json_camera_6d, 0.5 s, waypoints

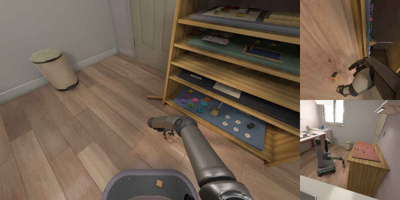R 147 273 783, 28 92 28, 87 -36 33, 33, tips 13 8 105, 13 71 105, 5 37 63, -8 34 56. Base. Head 0 48. Camera 816, 0 -67 -74
{"arm": {"position": [0.147, 0.273, 0.783], "rotation": [-0.403, -0.149, 0.903, 0.871, -0.364, 0.329], "gripper": 0.033, "thumb": [0.013, 0.008, 0.105], "index": [0.013, 0.071, 0.105], "middle": [0.005, 0.037, 0.063], "ring": [-0.008, 0.034, 0.056]}, "base": [0.000, 0.000, 0.000], "head": [0.000, 0.837]}

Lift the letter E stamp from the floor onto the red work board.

{"arm": {"position": [0.149, 0.273, 0.783], "rotation": [-0.403, -0.149, 0.903, 0.871, -0.364, 0.329], "gripper": 0.033, "thumb": [0.013, 0.008, 0.105], "index": [0.013, 0.070, 0.106], "middle": [0.005, 0.037, 0.063], "ring": [-0.008, 0.034, 0.055]}, "base": [0.000, 0.000, 0.000], "head": [0.000, 0.837]}
